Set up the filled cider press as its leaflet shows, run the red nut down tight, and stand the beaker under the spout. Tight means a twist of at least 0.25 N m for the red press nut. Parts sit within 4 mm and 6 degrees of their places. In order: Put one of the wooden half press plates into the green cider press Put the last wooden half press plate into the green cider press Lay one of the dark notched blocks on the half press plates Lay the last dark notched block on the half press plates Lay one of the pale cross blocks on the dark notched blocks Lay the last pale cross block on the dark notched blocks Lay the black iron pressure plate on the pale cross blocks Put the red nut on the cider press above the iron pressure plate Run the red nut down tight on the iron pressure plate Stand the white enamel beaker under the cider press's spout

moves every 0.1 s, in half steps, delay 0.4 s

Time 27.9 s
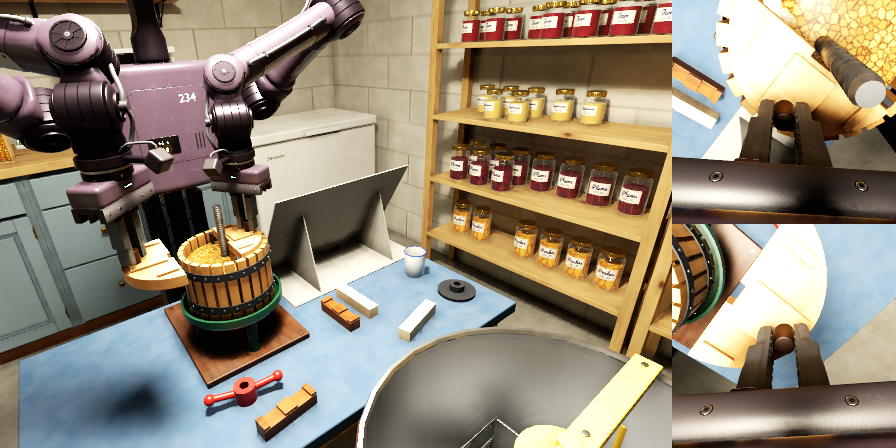C525 R418572381500600500483500401016e345487389 L448586437500600500407500537016e499486482

hold
hold
hold
L501508502
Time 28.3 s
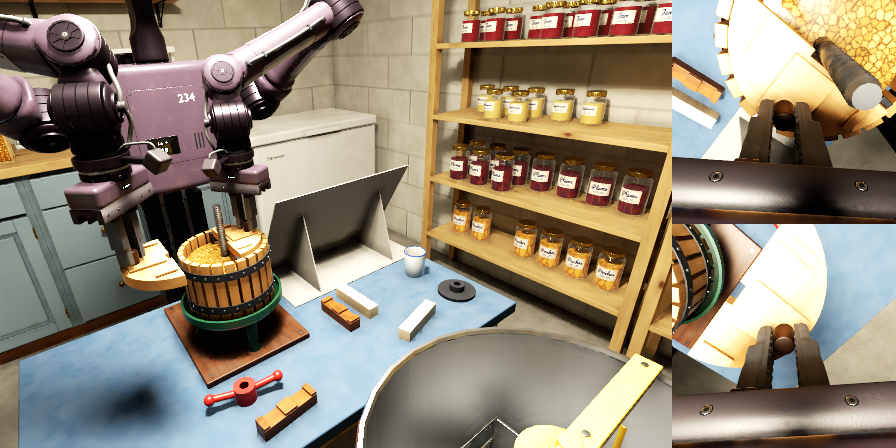C525 R418572381500600500483500401016e345487389 L448586437500600500407500537016e499486482

L501518502498500501500
L499518503
L499512503
L500506504
L499502503500500500515
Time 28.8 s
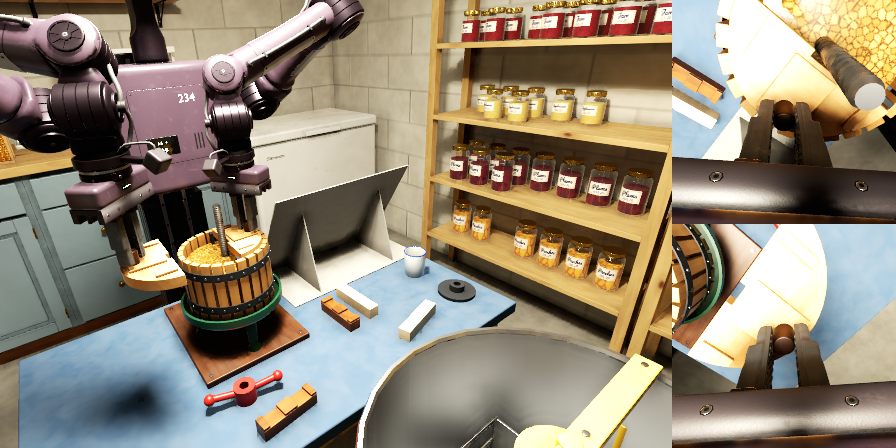C525 R418572381500600500483500401016e345487389 L449588437500600500407500537016e500487481

L499500503500500500514
hold
hold
L501496502
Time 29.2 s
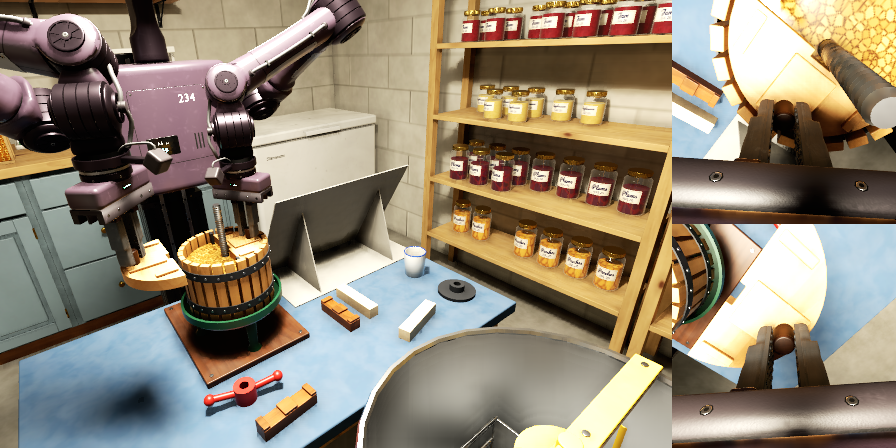C525 R418572381500600500483500401016e345487389 L449590437500600500407500537016e500488481

L499476503
L504452503500498500500
L526442503500488500500e506476544
L552446505500478500500
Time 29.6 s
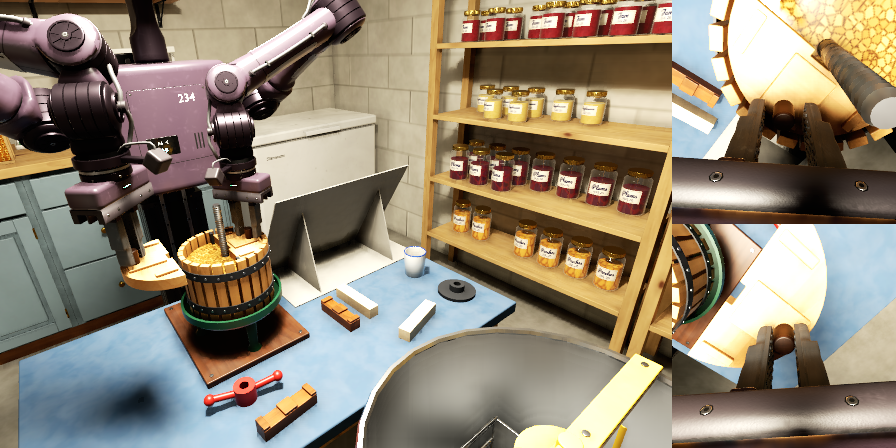C525 R418572381500600500483500401016e345487389 L449590437500600500407500537030e500488481

L577472515500468500500
R501498506 L595508524500460500522
R504502522 L589546522500458500500
R506504544 L577574515500458500500e532544520
